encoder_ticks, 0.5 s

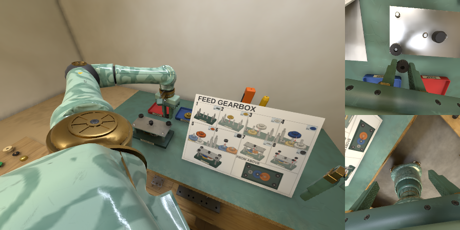R joints 123 18 -96 107 -101 102 -126, 411 -26 249, 0 0 -100, 0 -100 0, 110. L joints 85 99 -83 110 120 -98 71, 347 532 116, 0 0 -100, -51 86 0, 25. Torso joints 277. Base. Head 62 39. Camera 131 76 524, 37 69 -63, 88 -47 0
3448,2256,952,3263,903,3214,619,110,3011,3180,1108,3294,3414,929,2857,25,277,0,0,2048,2753,2489

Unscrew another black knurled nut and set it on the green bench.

3448,2256,952,3263,903,3214,619,110,2953,3088,1052,3121,3340,1076,1990,0,277,0,0,2048,2753,2489
